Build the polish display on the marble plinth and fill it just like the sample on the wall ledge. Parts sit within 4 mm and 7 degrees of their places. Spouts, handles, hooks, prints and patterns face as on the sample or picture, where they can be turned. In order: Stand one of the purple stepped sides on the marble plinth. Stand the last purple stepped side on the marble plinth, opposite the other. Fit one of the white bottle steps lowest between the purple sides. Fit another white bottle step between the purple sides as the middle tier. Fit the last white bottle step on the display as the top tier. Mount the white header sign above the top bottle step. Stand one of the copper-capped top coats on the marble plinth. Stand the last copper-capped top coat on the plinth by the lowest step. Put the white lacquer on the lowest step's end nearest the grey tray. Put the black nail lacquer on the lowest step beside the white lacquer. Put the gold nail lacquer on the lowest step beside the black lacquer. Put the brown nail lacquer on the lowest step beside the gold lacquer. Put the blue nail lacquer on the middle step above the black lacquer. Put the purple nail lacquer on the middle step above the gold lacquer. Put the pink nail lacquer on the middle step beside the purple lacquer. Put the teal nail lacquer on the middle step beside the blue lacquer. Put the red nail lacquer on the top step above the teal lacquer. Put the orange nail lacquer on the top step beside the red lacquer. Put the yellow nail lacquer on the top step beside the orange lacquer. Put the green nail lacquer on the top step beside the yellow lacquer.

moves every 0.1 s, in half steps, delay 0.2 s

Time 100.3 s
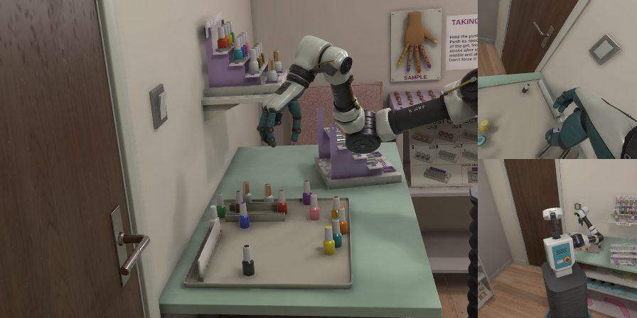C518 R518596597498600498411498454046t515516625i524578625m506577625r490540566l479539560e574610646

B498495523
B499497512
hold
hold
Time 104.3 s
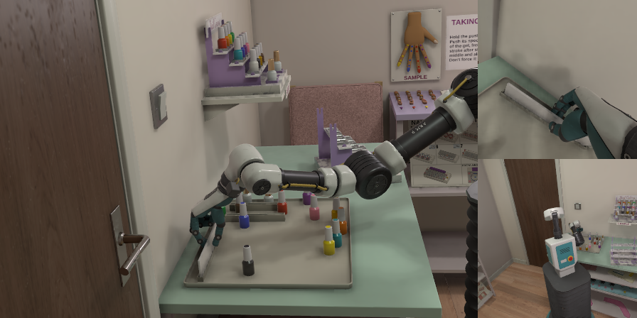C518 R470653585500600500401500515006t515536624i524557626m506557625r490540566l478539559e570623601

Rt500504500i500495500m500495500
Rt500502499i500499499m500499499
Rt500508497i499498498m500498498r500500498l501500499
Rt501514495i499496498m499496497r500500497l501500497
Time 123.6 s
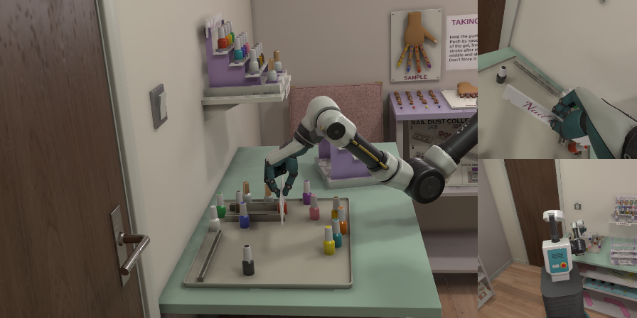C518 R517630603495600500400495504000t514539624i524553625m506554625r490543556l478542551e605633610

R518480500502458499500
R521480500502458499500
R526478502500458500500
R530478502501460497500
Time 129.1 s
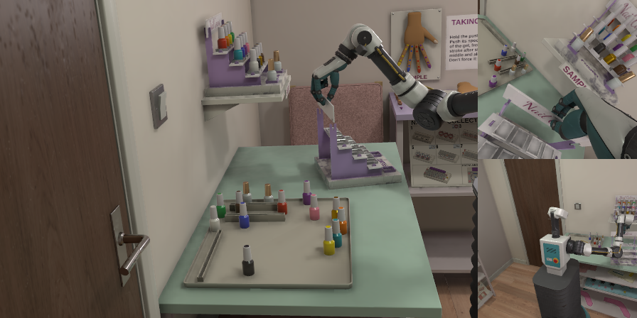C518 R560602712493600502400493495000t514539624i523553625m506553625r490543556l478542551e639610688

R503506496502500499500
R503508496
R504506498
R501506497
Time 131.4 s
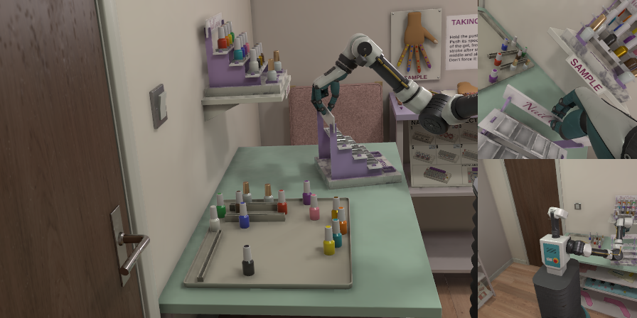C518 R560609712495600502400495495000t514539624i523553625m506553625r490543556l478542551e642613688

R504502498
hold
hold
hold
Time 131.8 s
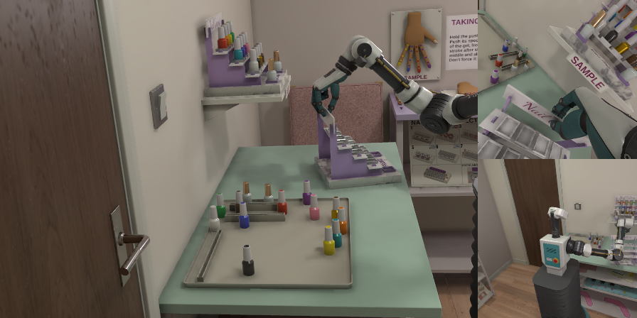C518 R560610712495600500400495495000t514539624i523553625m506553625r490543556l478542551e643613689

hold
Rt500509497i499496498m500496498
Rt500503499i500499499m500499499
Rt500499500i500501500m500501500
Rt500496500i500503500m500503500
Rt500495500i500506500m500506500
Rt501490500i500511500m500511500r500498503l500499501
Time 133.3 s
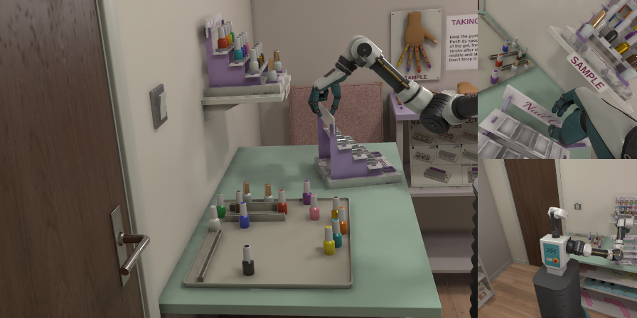C518 R560609712495600500400495495023t515528624i524566625m506566625r490541564l479539559e642612689

R490448472496508500500r500499501
R478460450496516500500r500499501
R465478430493524499500
R456500412491532500500
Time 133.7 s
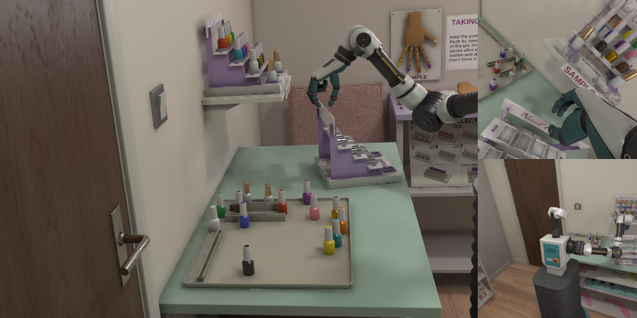C518 R558600708494600498400494501023t515528624i524566625m506566625r490540565l479539560e634610685

R453518403489536501500
R453540403488536502500
R455552406488534502500
R456562412488532502500
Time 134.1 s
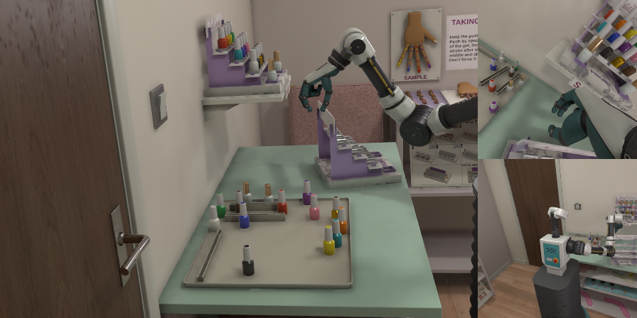C518 R549604690492599492403495524023t515528624i524566625m506566625r490540566l479539560e622619670

R453564419490532503500
R446566422490534503500
R437560427488534504500
R425550435489532506500
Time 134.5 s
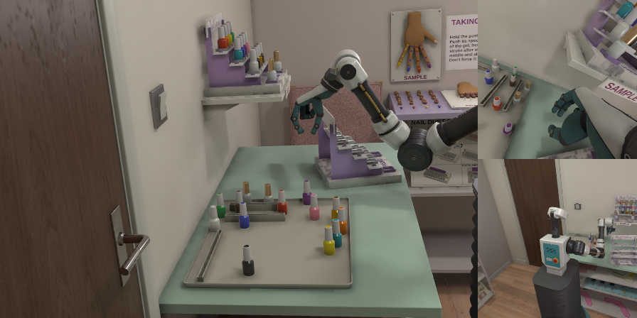C518 R539617674488598486411496546023t515528624i524566625m506566625r490540566l479539560e614630649

R413538446489532506500
R400524460492532506500
R392514471492532506500
R390512484492530506500
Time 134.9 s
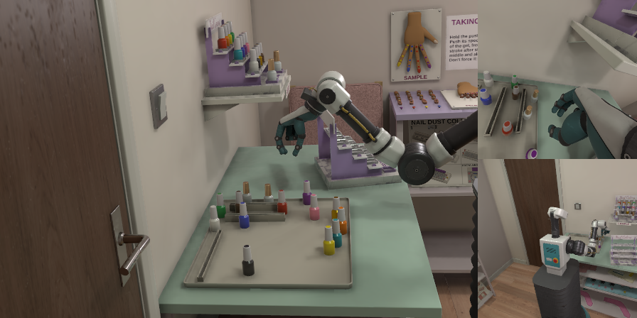C518 R522626663482597482424498564023t515528624i524566625m506566625r490540566l479539560e607629632

R393518495492530506500
R407530508492530506500
R426542514494526506500
R453546514496518505500
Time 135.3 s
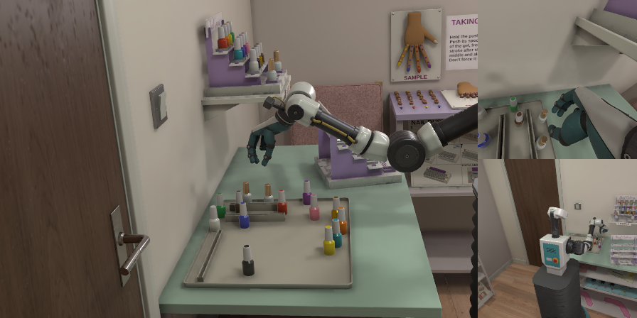C518 R500630661475595481438500578023t515528624i524566625m506566625r490540566l479539560e599616627

R475542509497512504500
R494526506
R500512504
hold
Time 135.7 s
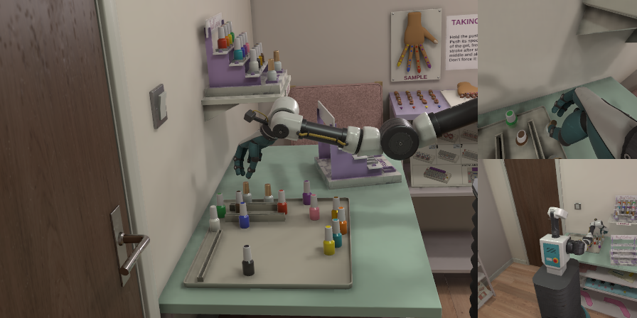C518 R493639662472594481445501584023t515528624i524566625m506566625r490540566l479539560e596610627

R502500499
hold
hold
hold
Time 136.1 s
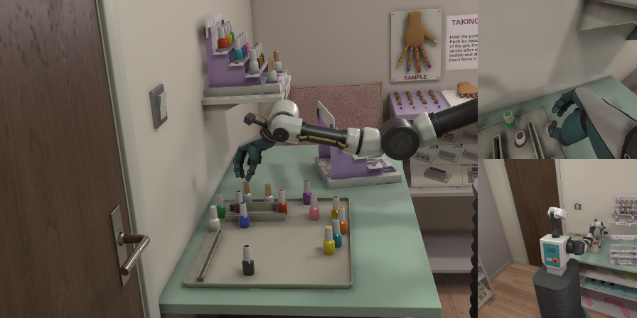C518 R493640663471594481446500584023t515528624i524566625m506566625r490540566l479539560e596610627

R505514497t500504500i500496500m500496500
R509532495503500501500
R509542495t500504500i500496500m500496500
R504530498t500503500i500496500m500496500
R502516499t500503500i500496500m500496500
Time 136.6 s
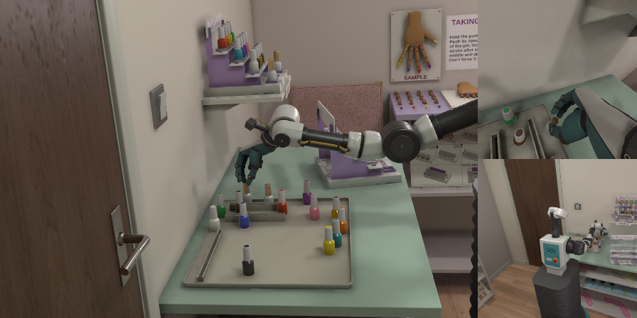C518 R494645663471594482446499584015t515532624i524562625m506562625r490540566l479539560e598614627

Rt500499500i500496500m500501500
Rt500501500i499500500m500499500
Rt500507498i499499499m500497499r500500499l500500499
Rt501510497i499498498m500495498r500500497l500500497
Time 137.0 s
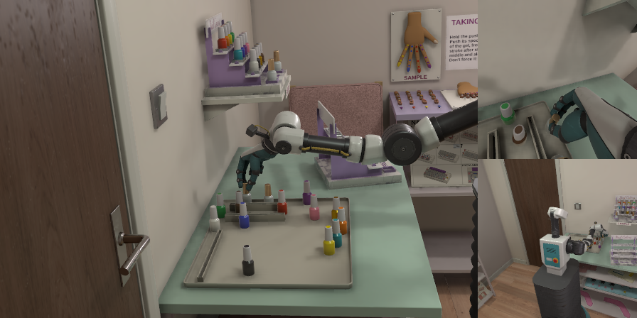C518 R494648663471594482446499584014t515531624i524559625m506561625r490540566l479539560e598614627

Ri500497499l501500497
Ri500496499r500500497
R504490498r500500497l501501497
R504480498t500508498
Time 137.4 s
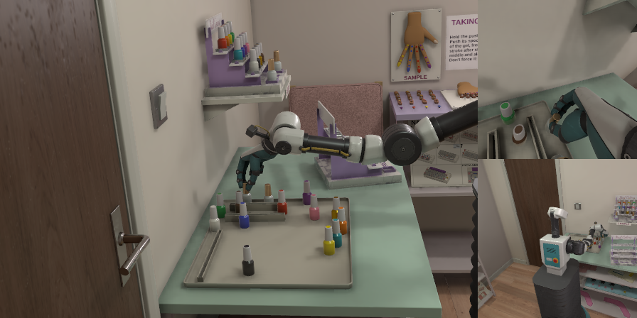C518 R494648663471594482446499584011t515533624i524559625m506560625r490540563l479539557e598614627

R505466497i499496499m500495498r500500497l500500498
R507456496t500509498r500500497l500500498
R506458494l500500498
R501468497t501510497r500501498l500501498
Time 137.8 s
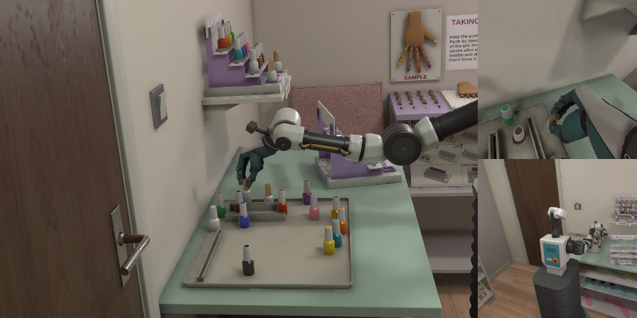C518 R494643663471594482446499584011t515533624i524559625m507560625r491540559l479539554e598614627

R497478499
Rm499494498r499501499l500501499
Ri499495499r499501499l500501499
hold
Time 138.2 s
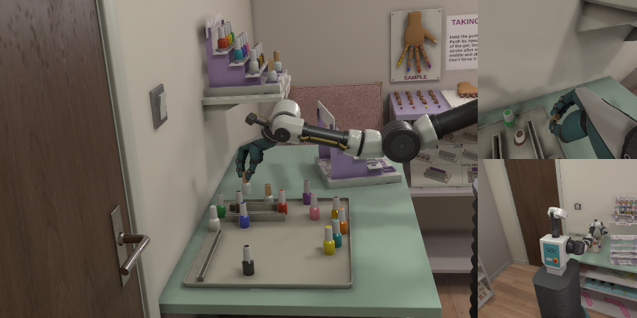C518 R494639663471594482446499584011t515534624i524559625m507560625r490541557l479540552e597612627

hold
Rt501510497i499495498r500502499l500501500 B499504496
B498516484
B498532469
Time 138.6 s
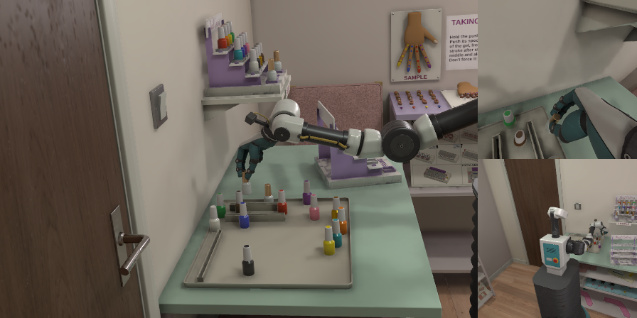C518 R494639663471594482446499584011t515534624i523559625m506560625r490542556l478541551e597612627

B497545456
B497550452
B497547455
B497536466
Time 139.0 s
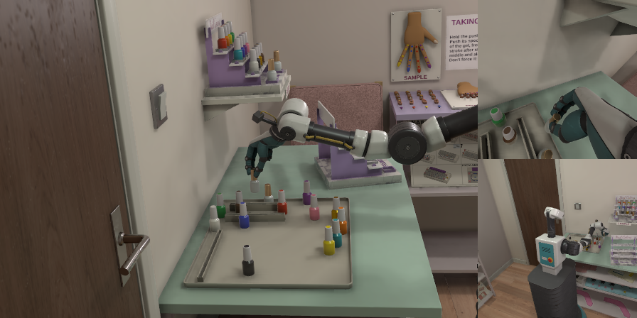C518 R503639666469594486455499590011t515534624i523559625m506560625r490543556l478542551e602612619

B498519481
hold
hold
hold
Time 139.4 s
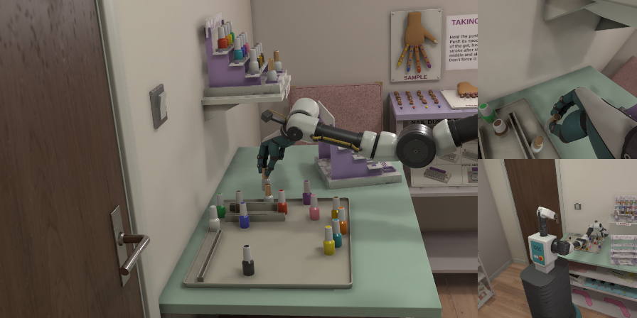C518 R509639667468594488461499592011t515534624i523559625m506560625r490543556l478542551e604611614

hold
hold
hold
hold
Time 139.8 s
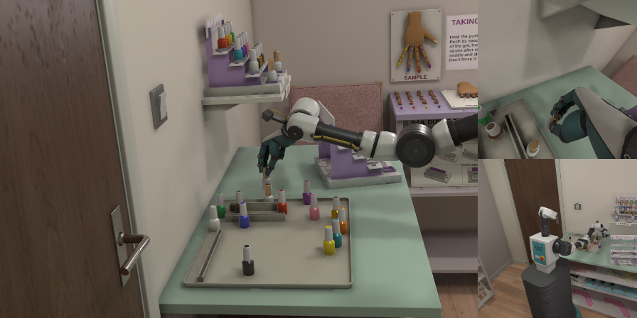C518 R509639668468594487461499592011t515534624i523559625m506560625r490543556l478542551e604612614

hold
hold
hold
R516474492504506503500
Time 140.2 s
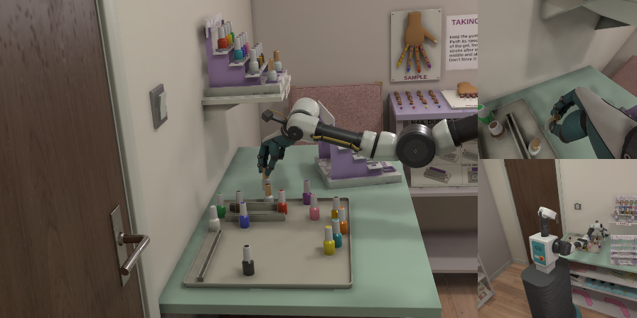C518 R509639668468594487461499592011t515534624i523559625m506560625r490543556l478542551e604612614

R533452485506512508500t500510497
R556434477511518512500
R574430472512522514500t500511496m500494497
R591432475512526514500
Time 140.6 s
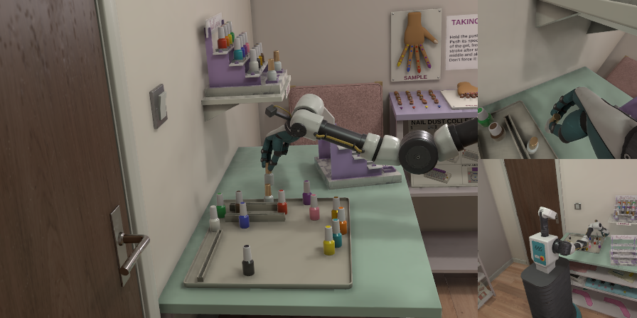C518 R514632666463593493468494595011t515534624i523559625m506560625r490543556l478542551e607619611

R601436481509526513500
R608444491506524511500t500511497
R611448496505522509500
R615454503504520507500
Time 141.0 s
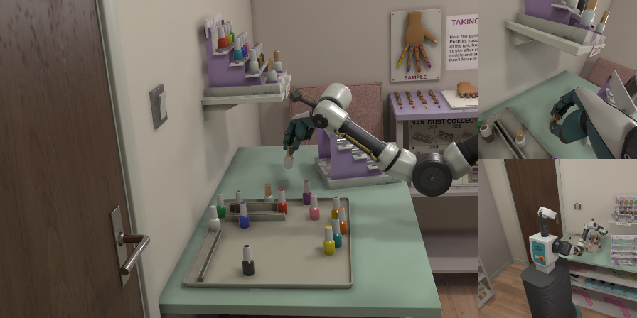C518 R533620663455589506485486598010t515534624i523559625m506560625r490543556l478542551e613631604

R614458510503518505500
R613464522500518504500
R612470532499518503500
R609478544498518501500
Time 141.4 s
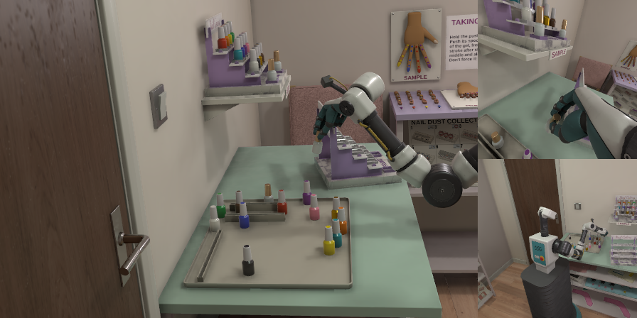C518 R557611667451586514500484599011t514534624i523558625m506560625r490543556l478542551e618637605

R605484558498520501500
R594494570496520502500
R583502581496518502500
R573512591496518500500
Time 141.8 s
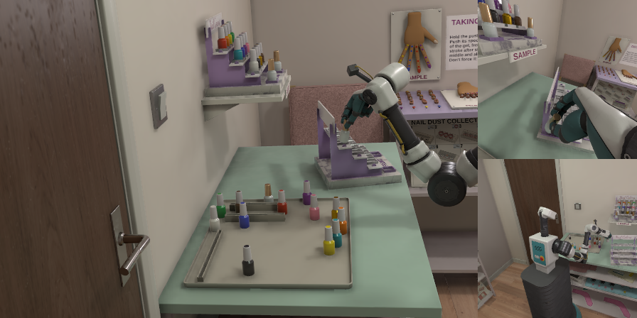C518 R575609677452586519512485598011t514534624i523558625m506560625r490543556l478542551e628641621

R564516595495518498500
R557522599494518497500
R551526597494518497500
R548532599494518497500
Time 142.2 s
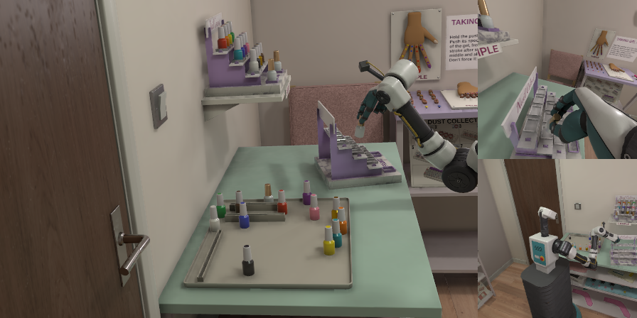C518 R588613696455587521523489597011t514534624i523558625m506560625r490543556l478542551e648639643

R543536599493518495500
R541542598491518491500
R539546595489518488500t502511496
R535552588486518487500
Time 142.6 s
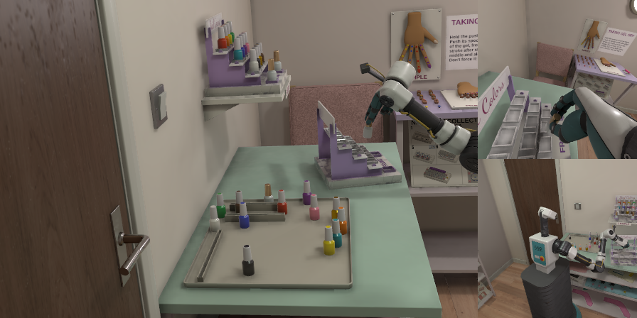C518 R597621717461590521535493594011t514534624i523558625m506560625r490543556l478542551e662632656

R531556576488516486500
R523556556492512489500
R514546531496508493500
R506530511
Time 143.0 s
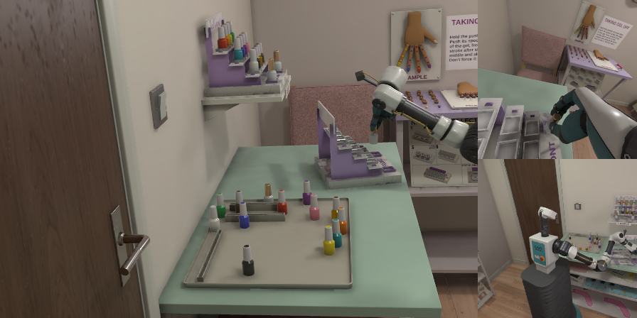C518 R603633733471594516544498590010t515534623i523559625m506560625r490543556l478542551e662628658

R503516501
R501504497
hold
hold
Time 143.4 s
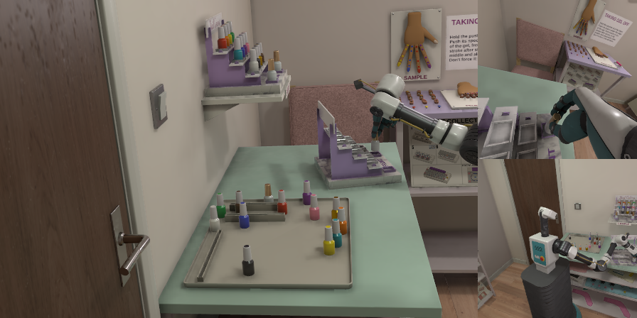C518 R604638734473595516546498589010t515534623i523559625m506560625r490543556l478542551e662629658

R501496497
hold
R501496497
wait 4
Rt500510497m500493497
hold
hold
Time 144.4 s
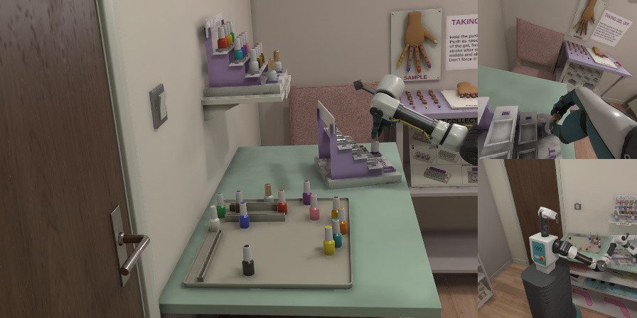C518 R604638734473595517546498589010t515534623i523559625m506560625r490543556l478542551e662629657

R501498497
R500500496
R500504496
R500506496
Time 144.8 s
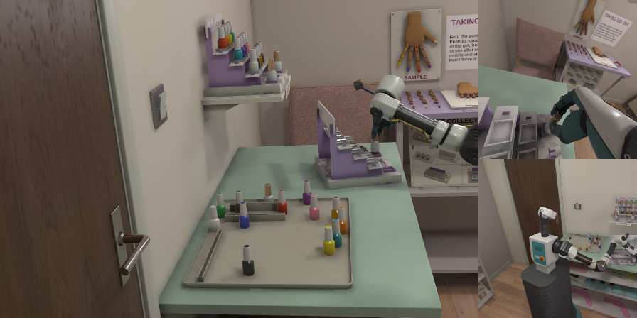C518 R604639734473595517546498589011t515533624i523558625m507560625r490543556l478542551e662630657

R501508497
R503510496
R503510496
R501506497
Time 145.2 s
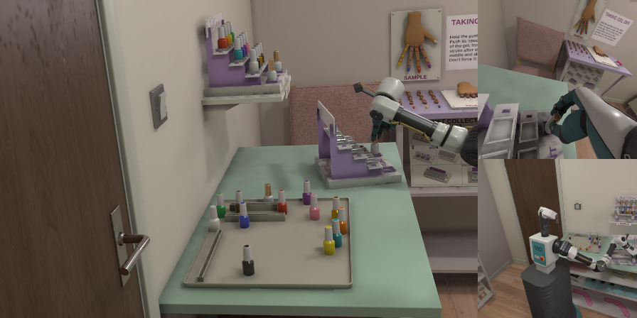C518 R603641734473595517546498589011t515533624i523558625m507560625r490543556l478542551e662631657

hold
hold
hold
hold
Rt501507498i500497499m499495498
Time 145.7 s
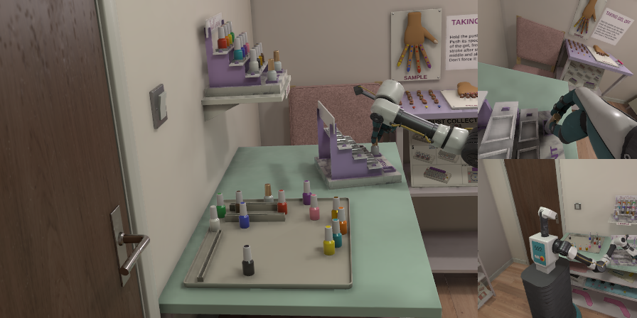C518 R603642734473595517546498589011t515533624i523558625m506560625r490543556l478542551e663631656

Rt500502500i500499500m500499500
Rt500499500i500501500m500501500
Rt500497500i500504500m500504500
Rt500497500i500504500m500504500
hold
Ri500503500m500502500r500499502l500499501
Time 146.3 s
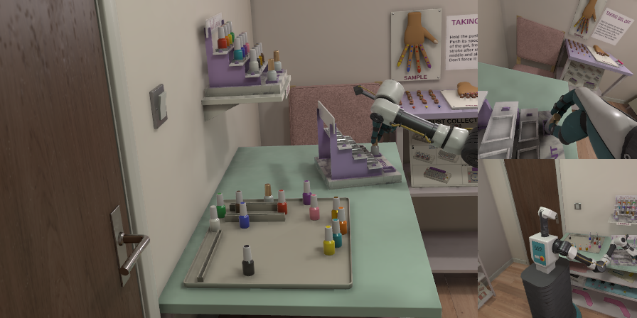C518 R603642734473595517546498589017t515530624i524562625m506563625r490543556l478542551e663631656

Rr500497503l501498505
R503492496t500499500i500502500m500501500r500498506l500499503
R503476496r500499504l501498503
R499458494503500501500l501498503
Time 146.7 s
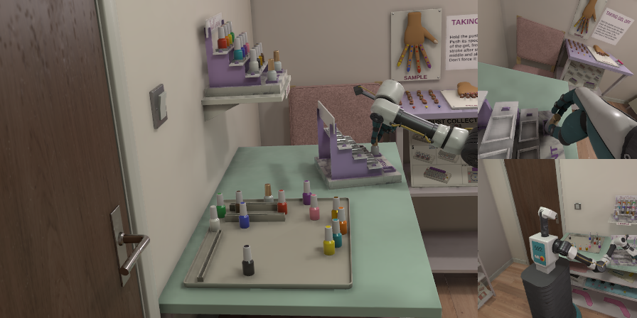C518 R603642734473595517546498589021t515529624i524565625m506565625r490540559l478540555e663631656

R492440481503496501500r500500502
R485438463503490501500r500500502
R475440436504482503500r500500502l500500502
R467450416504476503500r500500502
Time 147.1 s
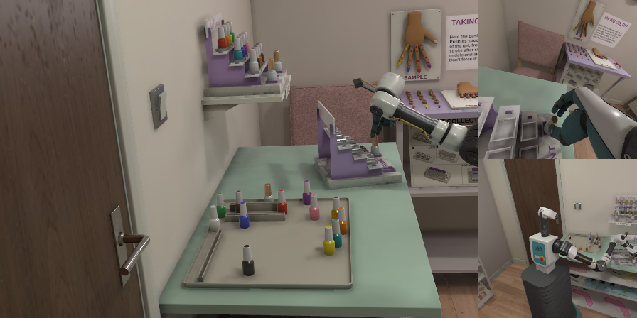C518 R602633731472594517543497590022t515529624i524565625m506565625r490540563l479538557e661629657

R465464399505472502500r500500502
R463474391504470500500r500500502l500501501
R464484385504468498500
R465490387503468496500
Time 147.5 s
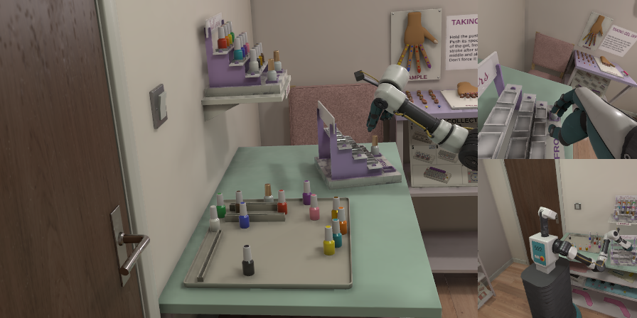C518 R595626713468593515527494596022t515529624i524565625m506565625r490540565l478539559e660634653

R463496386503466494500
R458500386503464494500
R453500389503464492500
R445500396504464491500
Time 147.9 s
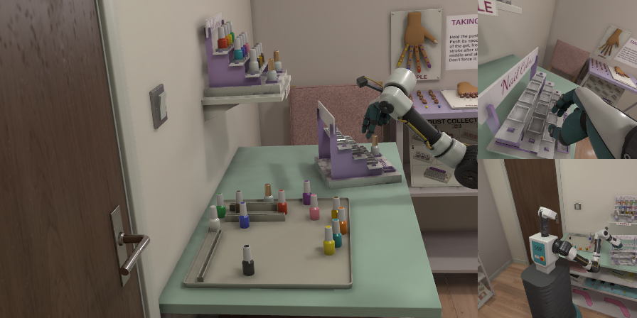C518 R588625690468594510504491599022t515529624i524565625m506565625r490540566l478539560e650643640

R430498406504462491500
R416498418505462488500
R404496433505462488500
R394496449505462488500
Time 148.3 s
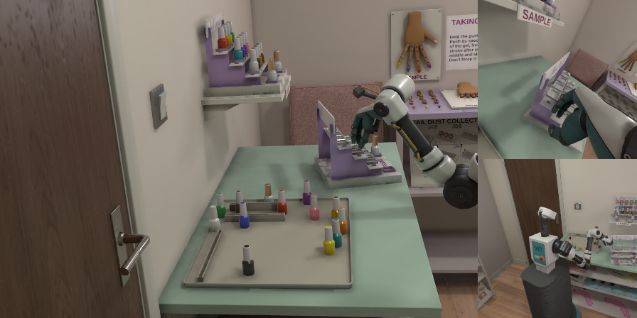C518 R575625672473596505478488597022t515529624i524565625m506565625r490540566l478539560e634646620

R388496464503462489500
R384496473503464489500
R382498478503464489500
R383502480502462487500
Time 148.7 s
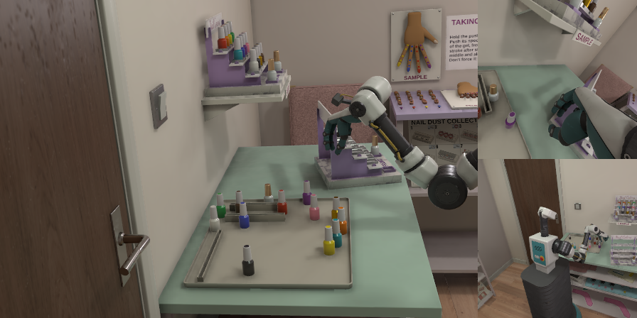C518 R553625664480598502454489588022t515529624i524565625m506565625r490540566l478539560e621638610

R389508482502462487500
R395516481502462487500
R404522481503462489500
R408526481503462489500
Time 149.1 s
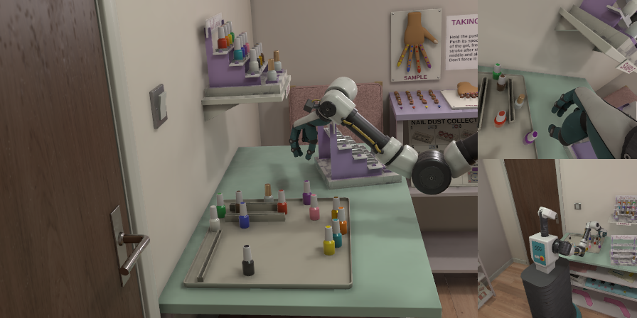C518 R531628660490599500432493573022t515529624i524565625m506565625r490540566l478539560e610626610

R416530481502462490500
R424534481502464490500
R444536484501472493500
R465534489500482496500
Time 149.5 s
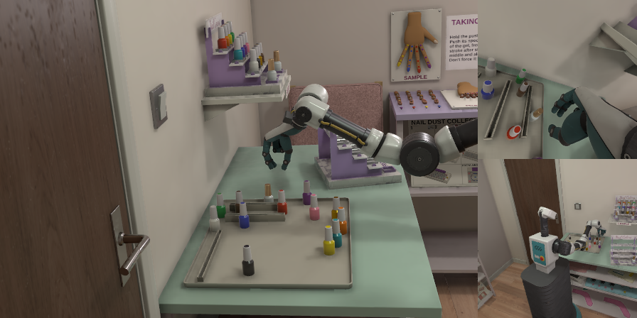C518 R514634656498600500415499552022t515529624i524565625m506565625r490540566l478539560e604613611

R484524495
R496512500
R502502499
R504500498
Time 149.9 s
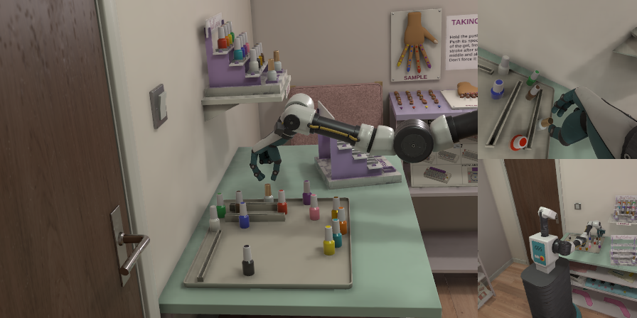C518 R509639655501600500411501545022t515529624i524565625m506565625r490540566l478539560e602607611

hold
hold
hold
R504514498t500504500i500496500m500495500
R504532498501500502500
